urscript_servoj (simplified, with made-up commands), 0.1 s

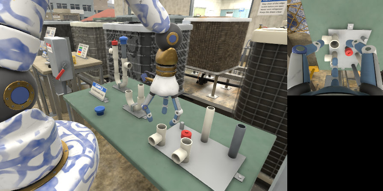R joints -18 26 -43 122 27 42 -5, 414 -119 120, -1 1 -100, 78 -62 -1, 65, tips 0 -41 147, 35 20 147, -35 20 147. Torso joints 542. Base. Camera 12 -348 413, 72 55 -43, 61 -79 1
servoj([-0.3168, 0.4588, -0.7547, 2.1336, 0.4738, 0.7320, -0.0823])
rq_move(139)
set_thumb([0.000, -0.041, 0.147])
set_index([0.035, 0.020, 0.147])
set_middle([-0.035, 0.020, 0.147])
set_torso([0.542])
set_base([0.000, 0.000, 0.0000])

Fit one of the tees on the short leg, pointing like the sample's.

servoj([-0.3093, 0.4693, -0.7521, 2.1377, 0.4841, 0.7193, -0.0802])
rq_move(138)
set_base([0.000, 0.000, -0.0001])
